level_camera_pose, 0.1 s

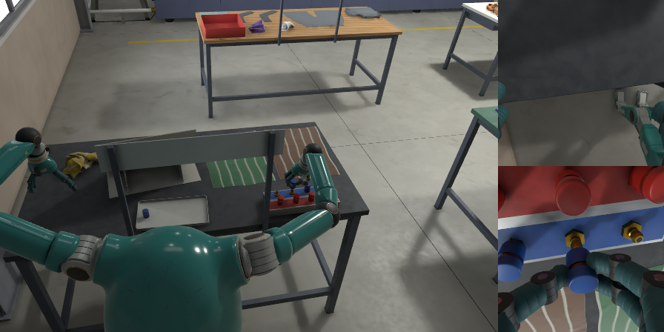R 226 1111 1294, -20 93 30, -97 -15 -17, 15, tips 0 -18 145, 12 13 146, -12 16 147. L -679 949 1053, 0 99 13, 100 0 1, 126, tips 0 75 145, 12 -74 147, -12 -74 147. Base. Camera 1214, 2 62 78, 100 -3 0
R556778573480593530403485483015t500500500i500500500m500500500 L330737513500599513600500501126t500500500i500500500m500500500 B500500500

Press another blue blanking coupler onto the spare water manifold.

R557779573480593530403485482000t500518493i500489496m500481492
